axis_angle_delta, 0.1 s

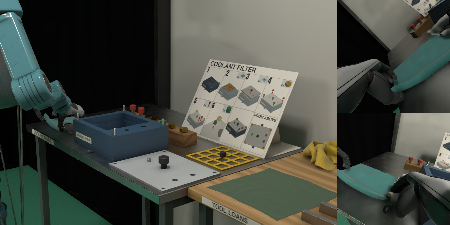R 315 -93 31, 0 50 -87, 100 -1 0, 43, tips 15 18 124, 21 76 126, 4 76 125. L 338 140 27, 26 -1 -97, -97 1 -26, 39, tips 15 -20 125, 21 -74 125, 4 -74 126. Base. Camera -447 -1663 511, 60 76 -24, 79 -62 0

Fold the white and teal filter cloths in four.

right position: 0.0 -0.3 1.7; rotation: 0.24 -0.88 0.41 0.1; gripper: 5.0; thumb: 0.0 -0.4 0.0; index: 0.0 0.3 0.0; middle: 0.0 0.3 0.0
left position: -0.2 0.1 1.5; rotation: 0.75 0.18 0.64 0.1; gripper: 4.3; thumb: 0.0 0.2 0.0; index: 0.0 -0.2 0.0; middle: 0.0 -0.2 0.0
base: 0.0 0.0 0.0
